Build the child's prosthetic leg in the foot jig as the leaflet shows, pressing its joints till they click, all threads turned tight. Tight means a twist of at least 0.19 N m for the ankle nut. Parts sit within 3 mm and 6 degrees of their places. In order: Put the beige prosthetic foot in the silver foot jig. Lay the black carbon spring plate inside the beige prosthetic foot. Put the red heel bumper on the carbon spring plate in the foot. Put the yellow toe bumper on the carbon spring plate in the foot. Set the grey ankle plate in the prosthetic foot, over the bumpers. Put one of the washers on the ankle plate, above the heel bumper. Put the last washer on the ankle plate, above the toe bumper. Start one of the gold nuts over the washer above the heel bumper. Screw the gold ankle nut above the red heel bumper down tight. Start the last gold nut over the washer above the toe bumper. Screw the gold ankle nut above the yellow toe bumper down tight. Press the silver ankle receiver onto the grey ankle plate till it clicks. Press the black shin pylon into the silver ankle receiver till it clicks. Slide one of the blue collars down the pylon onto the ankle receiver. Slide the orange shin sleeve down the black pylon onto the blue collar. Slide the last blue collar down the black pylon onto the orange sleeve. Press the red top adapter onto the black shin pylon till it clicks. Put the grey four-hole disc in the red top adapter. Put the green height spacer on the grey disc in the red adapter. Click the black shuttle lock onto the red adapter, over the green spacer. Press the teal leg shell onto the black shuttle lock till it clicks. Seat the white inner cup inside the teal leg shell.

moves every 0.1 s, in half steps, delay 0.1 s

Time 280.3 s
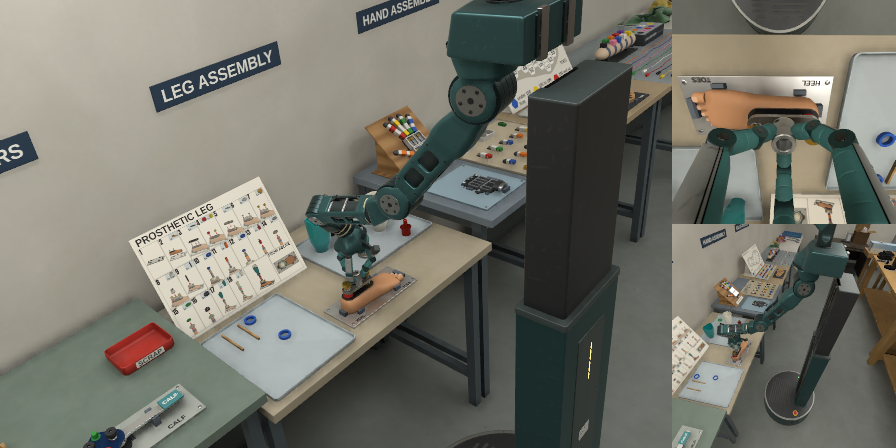C530 R482757611499600501403499474020t500482650i516509650m484509651e516677571

R503512498
R502504499
R499500498t500527483i466480473m534480473
R500498497t500510495i487492493m513492493
Rt500499500i500500501m500500501
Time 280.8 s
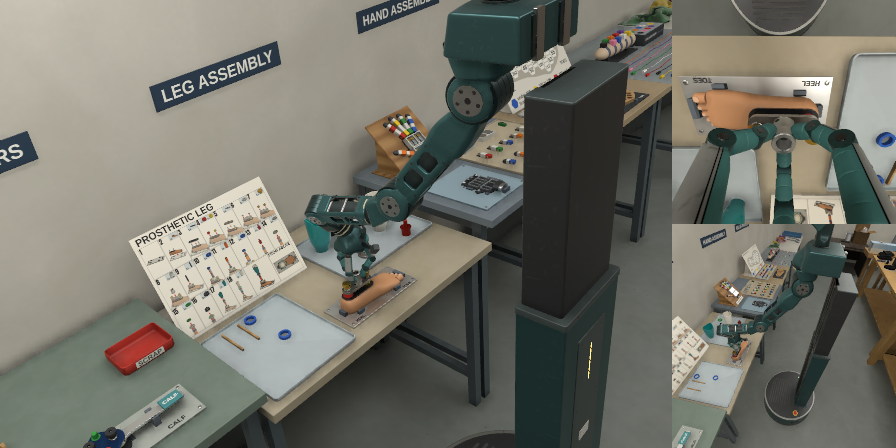C530 R482757611499600500403500474020t500481651i516509651m484509651e517678571

Rt500499500i501500500m499500500
R500500500t500499500i501501500m499500500
Rt500499499i501501499m499500499
Rt500496500i504503500m496502500
Rt500493501i506504501m494503500
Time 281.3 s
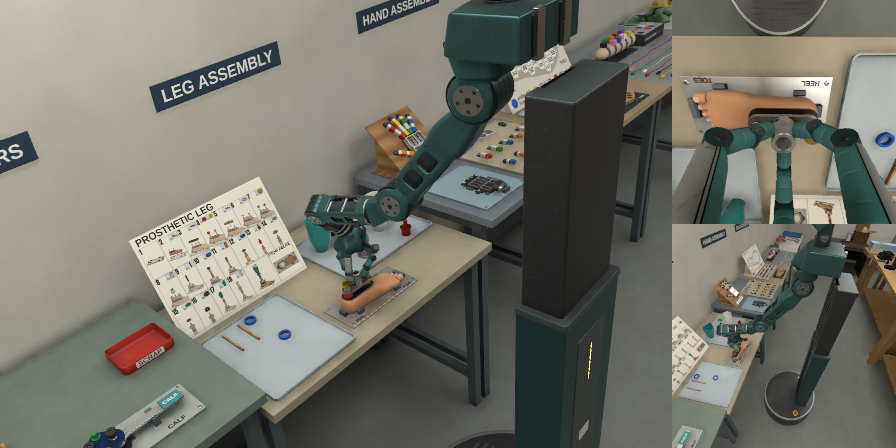C530 R482757611500600500403500474027t500478651i519511651m481511651e517678571

hold
Rt500497501m497502501
hold
Rt500499501
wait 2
R500484500
R501464502
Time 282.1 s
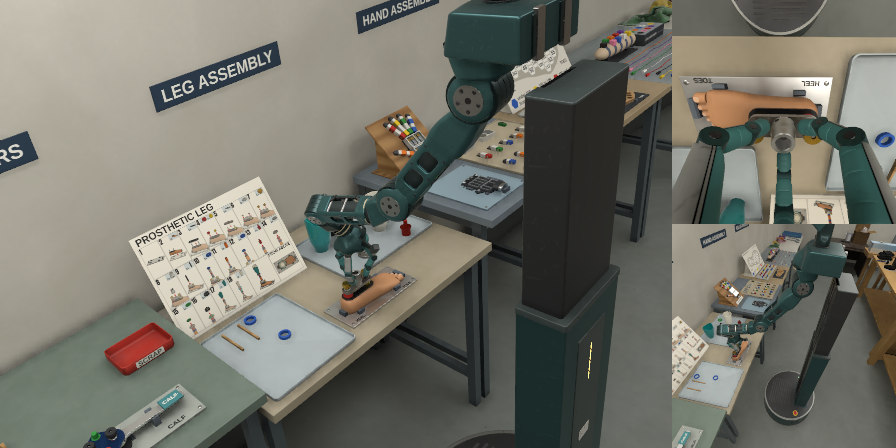C530 R482756611500600500403500474039t500472653i524514652m475514653e517679570

R505456506500496500500t500501500m501499500
R511456514500494500500
R522468536500486500500
R535484559500476500500
R545492576500468500500
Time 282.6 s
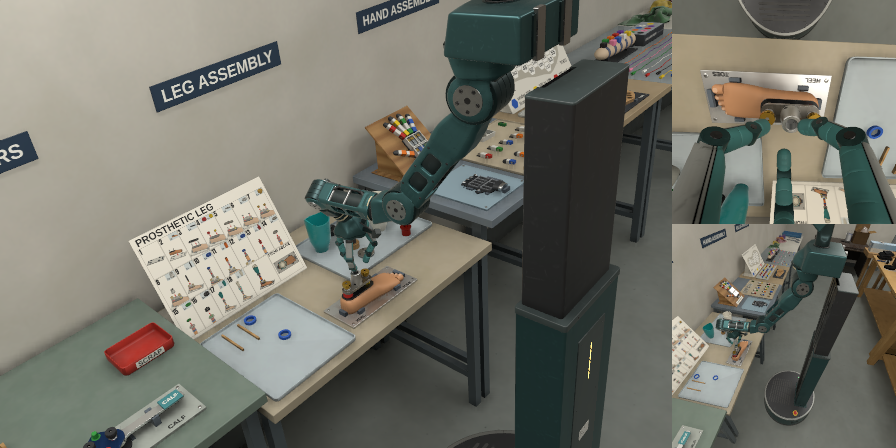C530 R486746617499600500406499466038t500473653i524514652m476514653e522681571

R551494584500464500500
R554496587502464499500
R554498587502464499500
R551500587502462499500
R551500587501464502500
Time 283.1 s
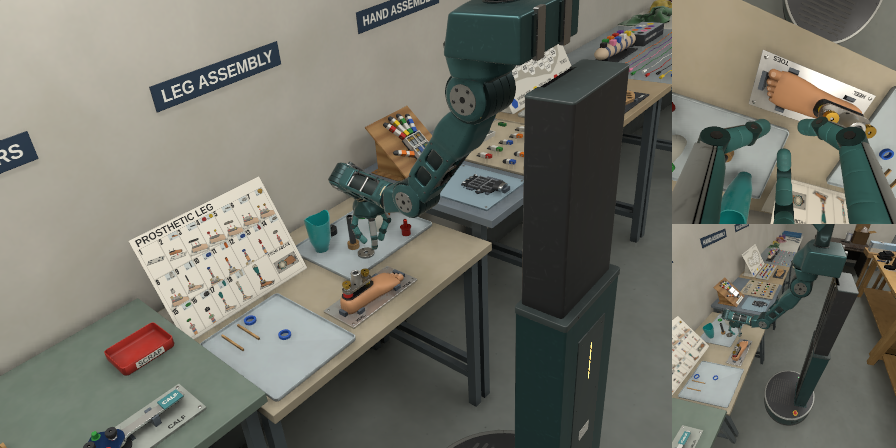C530 R500745640500600499422500437038t500473653i524514652m476514653e529680580

R546502578501468502500
R541500567502472499500
R528500547502480499500
R516500528503488500500
R508500511
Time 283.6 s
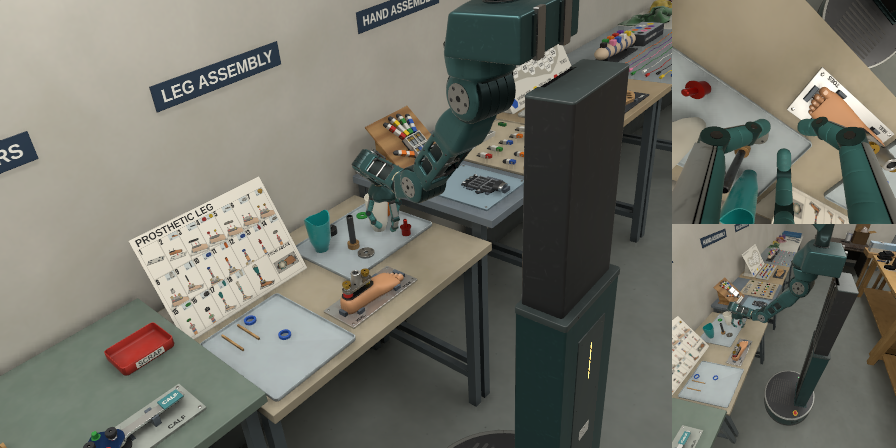C530 R510745658500600499441500419038t500473653i524514652m476514653e533677588

hold
R499500498500500500500
hold
B501500500
B508500500
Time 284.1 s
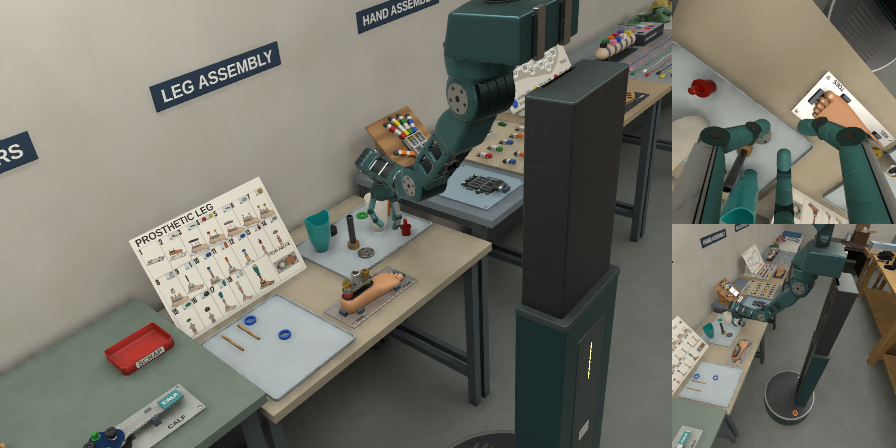C530 R511745659500600500442500418038t500473653i524514652m476514653e533677588

B521500500
B536500500
B548500500
B555500500
B558500499
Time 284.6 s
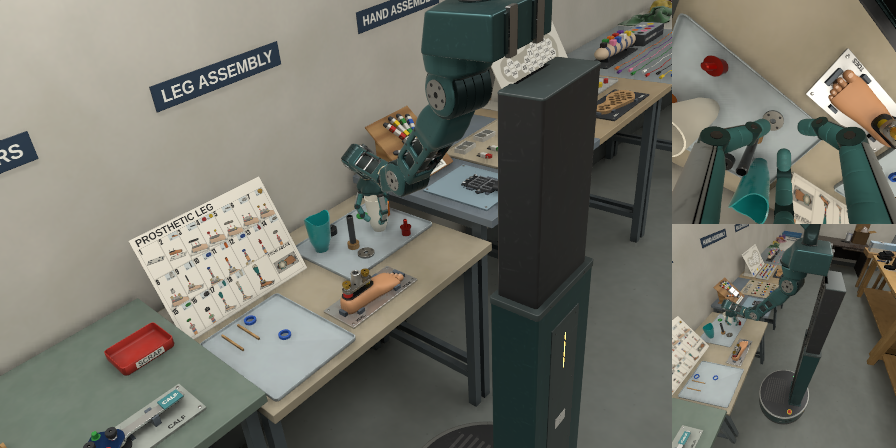C530 R496745673500600500442500418038t500473653i524514652m476514653e518677602

B556500499
B549500500
B538500500
B525500500
hold
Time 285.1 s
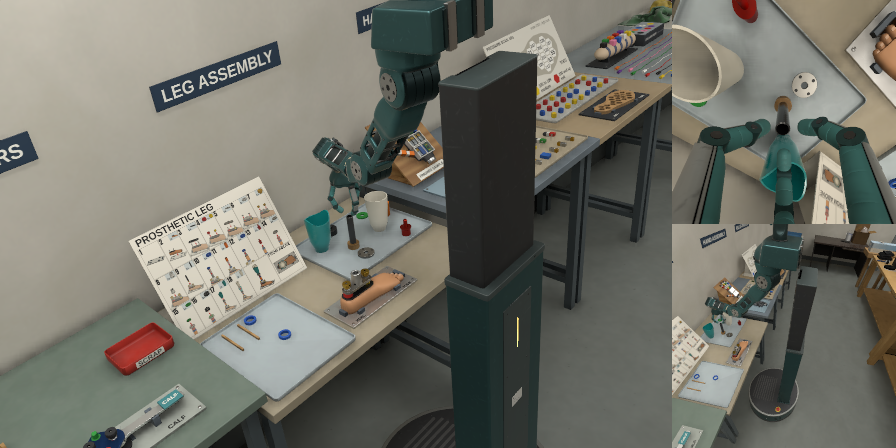C530 R478745690500600500442500419038t500473653i524514652m476514653e501677619

hold
hold
hold
hold
hold
